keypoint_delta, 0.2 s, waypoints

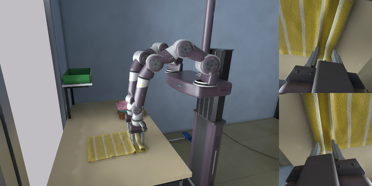R -47 598 1052, 2 100 1, -96 2 -27, 40. L -10 598 908, 1 100 0, 96 -1 27, 46. Base. Camera 639, 0 30 95, 100 0 0

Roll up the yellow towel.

R515498506514505501464496487 L515498502503504505470496495 B500500500
